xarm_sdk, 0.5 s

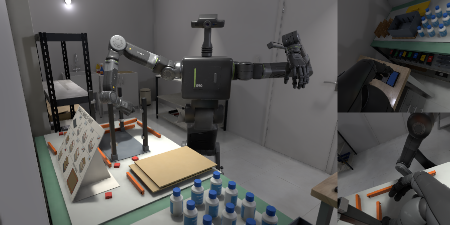R 49 -493 185, -74 -31 -59, -24 95 -18, 37, tips 15 21 124, 23 73 125, 6 73 126, -10 41 66, -21 39 60. L 297 370 407, 0 0 -100, -100 0 0, 96, tips 15 12 123, 21 -106 124, 4 -106 125, -13 -107 122, -28 -104 102. Base. Camera 1389 -108 598, -95 -8 -30, -8 100 0
right.set_servo_cartesian([48.8, -493.1, 184.7, -162.7, -51.5, -179.3])
right.set_gripper_position(331)
right.move_thumb(14.9, 20.6, 124.4)
right.move_index(23.3, 73.0, 125.2)
right.move_middle(6.2, 73.0, 125.6)
right.move_ring(-9.5, 40.5, 65.7)
right.move_little(-21.2, 38.8, 59.6)
left.set_servo_cartesian([296.8, 369.6, 406.7, -179.9, 0.2, -90.3])
left.set_gripper_position(850)
left.move_thumb(15.1, 12.0, 123.1)
left.move_index(21.1, -105.7, 124.2)
left.move_middle(4.0, -106.2, 125.3)
left.move_ring(-12.5, -106.9, 121.5)
left.move_little(-28.1, -104.4, 102.2)
base.move(0.0, 0.0, 0.0)

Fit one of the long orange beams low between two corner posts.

right.set_servo_cartesian([94.8, -475.4, 178.3, -160.5, -28.9, -201.4])
right.move_thumb(14.7, 20.7, 124.4)
right.move_index(23.3, 73.0, 125.1)
right.move_ring(-9.6, 40.6, 65.8)
right.move_little(-21.0, 38.8, 59.1)
base.move(-0.1, 0.1, 0.0)
